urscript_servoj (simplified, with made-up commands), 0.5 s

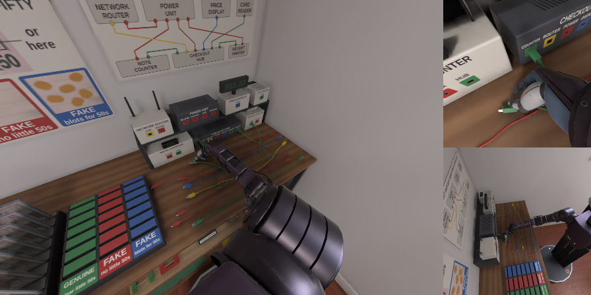R joints 12 34 6 79 35 -60 74, 533 -391 16, 46 55 -70, 38 -83 -40, 5, tips 13 27 104, 13 51 105, 5 36 62, -8 34 56, -18 33 50. Torso joints 700. Base. Head -52 45. Camera 101 -67 624, 44 -56 -71, -79 -61 0
servoj([0.2136, 0.6005, 0.1060, 1.3761, 0.6190, -1.0402, 1.2972])
rq_move(241)
set_thumb([0.013, 0.027, 0.104])
set_index([0.013, 0.051, 0.105])
set_middle([0.005, 0.036, 0.062])
set_ring([-0.008, 0.034, 0.056])
set_little([-0.018, 0.033, 0.050])
set_torso([0.700])
set_base([0.000, 0.000, 0.0000])
set_head([-0.9084, 0.7844])

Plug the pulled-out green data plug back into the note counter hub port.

servoj([0.1854, 0.5844, 0.1075, 1.4293, 0.5926, -1.0540, 1.3303])
rq_move(239)
set_thumb([0.013, 0.026, 0.104])
set_base([0.000, 0.000, 0.0001])
set_head([-0.9062, 0.7845])
